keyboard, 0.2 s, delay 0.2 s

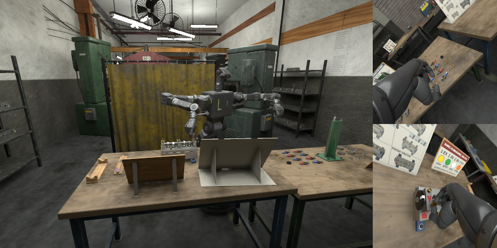R 41 437 1257, 0 100 -1, -38 -1 -93, 2, tips 18 34 106, 19 57 108, 7 45 63, -10 42 56, -22 42 51. L 839 386 1626, -1 100 -7, 11 7 99, 12, tips 17 -28 107, 18 -66 108, 6 -43 74, -10 -40 66, -22 -39 60. Base. Camera 590, 0 26 97, 100 1 0

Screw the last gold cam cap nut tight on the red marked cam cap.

R> d1 s1 x2
